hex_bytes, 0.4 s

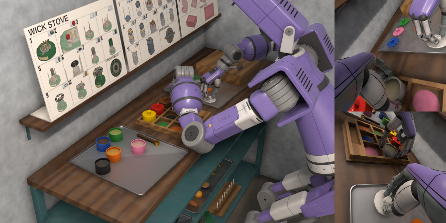R 200 897 1669, 0 100 0, -96 0 -29, 11, tips 15 33 125, 24 59 126, 6 58 126, -10 40 66. L 56 882 1562, 0 100 0, 26 0 -97, 53, tips 14 -13 124, 24 -81 125, 6 -82 125, -10 -42 56. Base. Camera 924, 0 51 86, 100 -1 0

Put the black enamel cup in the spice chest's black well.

81C8597118028007F3FFF80D8707D57EC7BD7EB8017D47DF8007FF7ED6729556947FF8017735758078428008017C58008007C78007FF80483C800800800
